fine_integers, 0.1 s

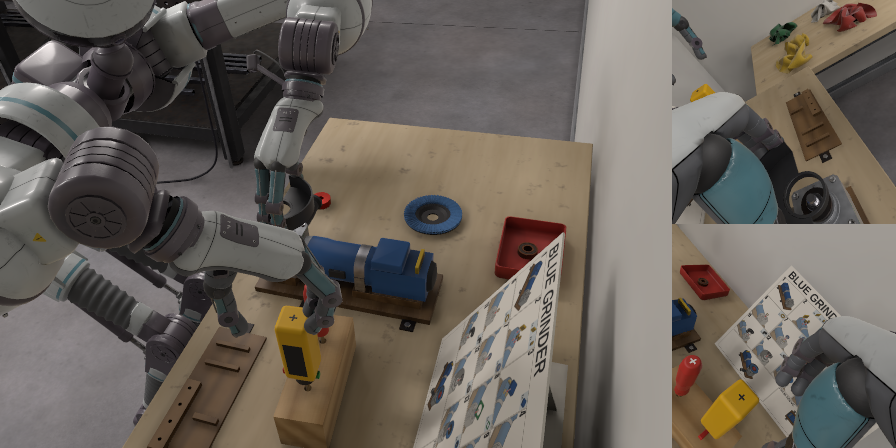R 675 -524 278, 0 0 -100, 94 34 0, 63, tips 21 16 153, 34 99 155, 10 100 155. L 563 -202 180, -6 -6 -100, 1 100 -6, 116, tips 21 17 151, 30 -125 155, 5 -115 155. Base. Camera 909 -952 817, -25 72 -65, 96 25 -9
67463,-52402,27836,18034,25712,-39,6291,2123,1615,15306,3372,9924,15475,952,9968,15484,56326,-20243,18038,-209,-30842,887,11614,2094,1668,15076,2960,-12480,15496,518,-11493,15508,0,0,0

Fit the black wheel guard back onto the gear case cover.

67448,-52395,27841,18034,25712,-43,6286,2140,1634,15308,3396,9949,15476,954,10009,15483,56299,-20283,17437,-211,-30873,934,10098,2408,-3705,15589,2787,-9350,15879,674,-10167,15399,4,17,2
